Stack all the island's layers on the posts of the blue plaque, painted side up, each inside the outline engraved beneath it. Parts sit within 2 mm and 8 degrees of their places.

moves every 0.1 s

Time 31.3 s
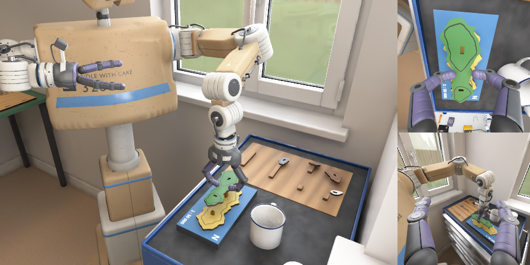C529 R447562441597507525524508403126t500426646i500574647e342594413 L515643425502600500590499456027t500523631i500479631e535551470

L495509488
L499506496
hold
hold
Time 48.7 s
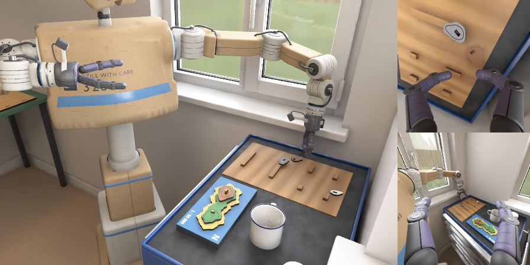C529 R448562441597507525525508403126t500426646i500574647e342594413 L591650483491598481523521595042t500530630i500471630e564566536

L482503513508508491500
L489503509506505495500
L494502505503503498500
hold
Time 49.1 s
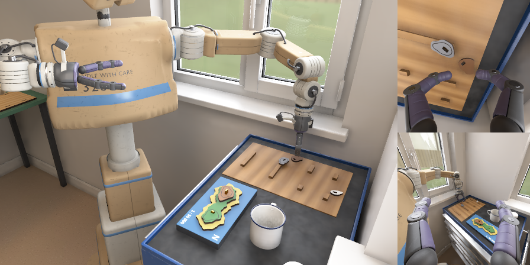C529 R448562441597507525524508403126t500426646i500574647e342594413 L586651488499600490532509594042t500530630i500471630e563565539

hold
hold
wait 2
L498498500
L497498500
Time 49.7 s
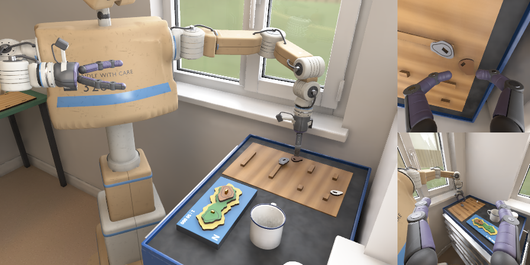C529 R448562441597507525524508403126t500426646i500574647e342594413 L586652488499600490532510594042t500530630i500471630e563565539

L497498500
hold
hold
L499504500503500500500
L499509501506500499500e503501481
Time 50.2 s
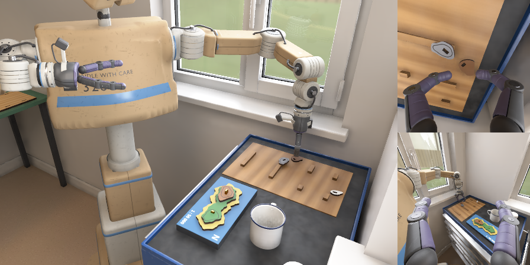C529 R448562441597507525524508403126t500426646i500574647e342594413 L586652487499600492532508594042t500530630i500471630e563566538

L499512500507500499500e502501479
L499511500506500499500
L499510501
L498507502
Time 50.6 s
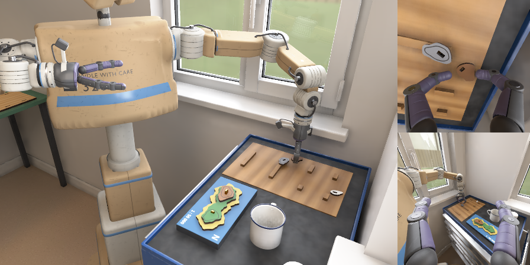C529 R448562441597507525524508403126t500426646i500574647e342594413 L586658488499600500532500595042t500530630i500471630e564567531

hold
L499500501
hold
Lt500494500i500506500
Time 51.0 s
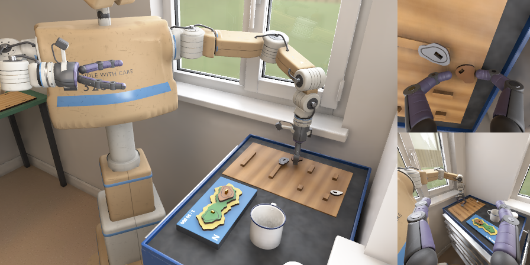C529 R448562441597507525524508403126t500426646i500574647e342594413 L586659488500600500532500595042t500530630i500471630e564567531

Lt500497500i500502500
L498498501t500495498i500508497
Lt500492500i500505500
Lt500497501
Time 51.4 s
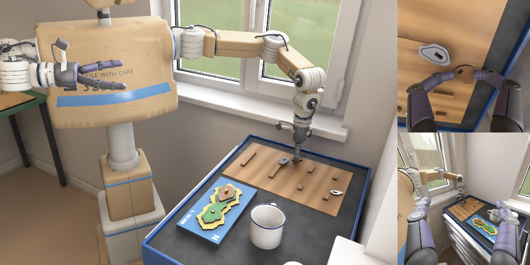C529 R448562441597507525524508403126t500426646i500574647e342594413 L586659488500600500532500595030t500523629i500477629e564567531

Lt500502500i500501500
Lt500498497i500510496
Lt500491495i500518492
Lt500487494i500520490
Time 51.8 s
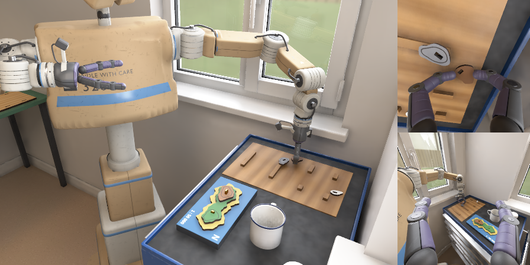C529 R448562441597507525524508403126t500426646i500574647e342594413 L586659488500600500532500595029t500524630i500478630e564567531

L498495501
L498492501t500486493i500520490
L499489500
L499486500
